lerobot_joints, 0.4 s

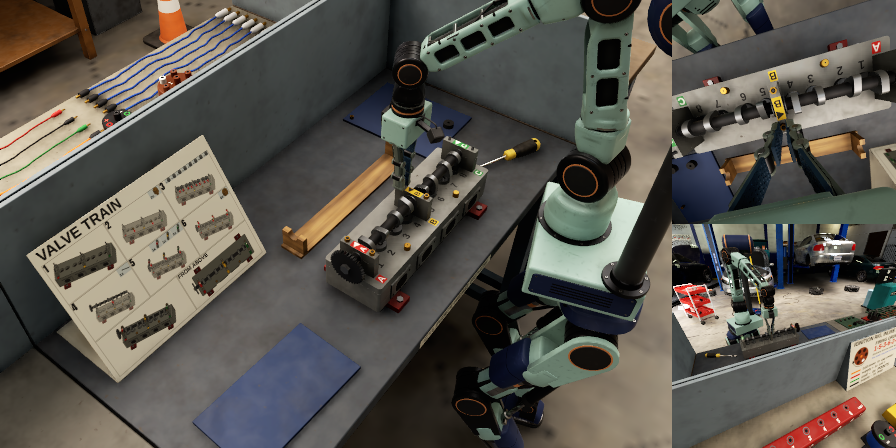R joints 23 6 32 120 -4 55 28, 396 48 168, -1 0 -100, 28 96 0, 9. Torso joints 356. Base. Camera 159 1109 1140, 24 -65 -72, -94 -34 0
{"j1.pos": 23.0, "j2.pos": 6.3, "j3.pos": 32.1, "j4.pos": 120.4, "j5.pos": -3.9, "j6.pos": 55.0, "j7.pos": 27.7, "grip.pos": 7, "t1.pos": 355.5, "forward.pos": 0.0, "left.pos": 0.0, "turn_left.pos": 0.0}

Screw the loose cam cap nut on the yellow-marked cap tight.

{"j1.pos": 18.4, "j2.pos": 6.0, "j3.pos": 27.4, "j4.pos": 120.5, "j5.pos": -3.2, "j6.pos": 54.6, "j7.pos": 74.5, "grip.pos": 0, "t1.pos": 355.5, "forward.pos": -0.1, "left.pos": 0.2, "turn_left.pos": 0.0}
